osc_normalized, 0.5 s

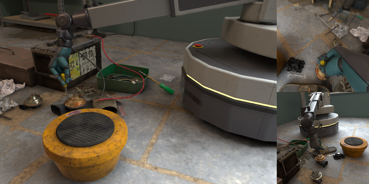R 774 -186 147, -34 50 -79, 82 -26 -52, 0, tips 16 49 120, 26 61 123, 5 38 117, -8 29 64, -17 31 56. Camera 793 685 517, -31 -84 -45, -94 34 3

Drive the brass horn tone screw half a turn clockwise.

[-0.001, 0.001, 0.030, 0.000, 0.000, 0.000, 1.00, -0.006, -0.026, 0.013, 0.004, 0.012, 0.007, 0.000, 0.000, 0.000, 0.000, 0.000, 0.000, 0.000, 0.000, 0.000]
